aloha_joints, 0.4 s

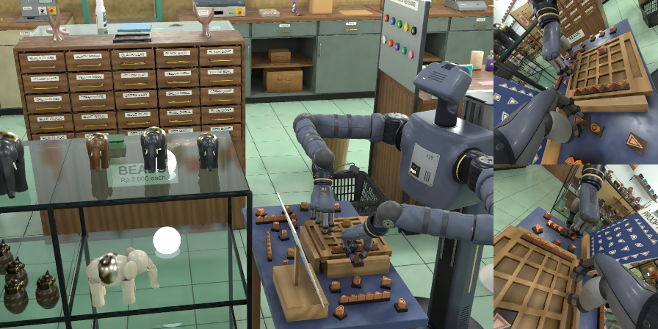R joints 92 31 -91 105 81 -53 16, 506 18 888, 1 1 -100, 47 88 1, 25, tips 15 27 124, 24 67 125, 7 67 125, -10 41 64, -22 39 58. L joints 88 59 -87 103 110 -59 -36, 509 193 882, 1 -1 -100, -27 96 -1, 5, tips 15 -36 124, 24 -57 125, 6 -55 125, -10 -42 56, -22 -42 51. Torso joints 575. Camera 1412 1380 1828, -38 -83 -41, -91 42 0
[1.528, 1.036, -1.514, 1.796, 1.923, -1.038, -0.635, 0.05, 0.015, -0.036, 0.124, 0.024, -0.057, 0.125, 0.006, -0.055, 0.125, -0.010, -0.042, 0.056, -0.022, -0.042, 0.051, 1.597, 0.536, -1.584, 1.832, 1.422, -0.924, 0.271, 0.26, 0.015, 0.027, 0.124, 0.024, 0.067, 0.125, 0.007, 0.067, 0.125, -0.010, 0.041, 0.064, -0.022, 0.039, 0.058, 0.575]

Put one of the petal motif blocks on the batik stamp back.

[1.605, 0.929, -1.544, 1.903, 1.845, -0.994, -0.397, 0.00, 0.015, -0.044, 0.121, 0.023, -0.051, 0.123, 0.006, -0.052, 0.124, -0.011, -0.042, 0.057, -0.021, -0.042, 0.051, 1.568, 0.711, -1.594, 1.830, 1.374, -0.917, 0.305, 0.26, 0.015, 0.027, 0.124, 0.024, 0.067, 0.125, 0.007, 0.068, 0.125, -0.010, 0.040, 0.066, -0.021, 0.039, 0.060, 0.574]
